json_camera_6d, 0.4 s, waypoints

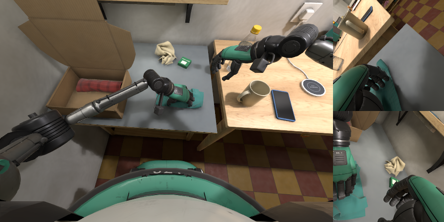R 207 -143 489, -5 41 91, -67 -69 27, 30, tips 15 24 124, 21 69 125, 4 70 125, -12 70 122, -28 72 110. L 62 -33 610, 1 29 96, -100 -1 1, 80, tips 15 1 123, 21 -97 125, 4 -90 125, -13 -90 122, -27 -91 108. Base. Head 0 55. Camera 543, 0 -46 -89
{"right": {"position": [0.207, -0.143, 0.489], "rotation": [-0.744, 0.594, -0.307, -0.667, -0.694, 0.273], "gripper": 0.030, "thumb": [0.015, 0.024, 0.124], "index": [0.021, 0.069, 0.125], "middle": [0.004, 0.070, 0.125], "ring": [-0.012, 0.070, 0.122], "little": [-0.028, 0.072, 0.110]}, "left": {"position": [0.062, -0.033, 0.610], "rotation": [-0.012, 0.957, -0.291, -1.000, -0.009, 0.013], "gripper": 0.080, "thumb": [0.015, 0.001, 0.123], "index": [0.021, -0.097, 0.125], "middle": [0.004, -0.090, 0.125], "ring": [-0.013, -0.090, 0.122], "little": [-0.027, -0.091, 0.108]}, "base": [0.000, 0.000, 0.000], "head": [0.001, 0.959]}

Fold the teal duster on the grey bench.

{"right": {"position": [0.207, -0.143, 0.489], "rotation": [-0.744, 0.594, -0.307, -0.667, -0.694, 0.273], "gripper": 0.030, "thumb": [0.015, 0.024, 0.124], "index": [0.021, 0.069, 0.125], "middle": [0.004, 0.070, 0.126], "ring": [-0.012, 0.070, 0.122], "little": [-0.028, 0.071, 0.109]}, "left": {"position": [0.062, -0.033, 0.611], "rotation": [-0.012, 0.957, -0.291, -1.000, -0.009, 0.012], "gripper": 0.048, "thumb": [0.016, -0.020, 0.125], "index": [0.021, -0.083, 0.126], "middle": [0.004, -0.085, 0.125], "ring": [-0.013, -0.084, 0.122], "little": [-0.027, -0.087, 0.109]}, "base": [0.000, 0.000, 0.000], "head": [0.001, 0.959]}
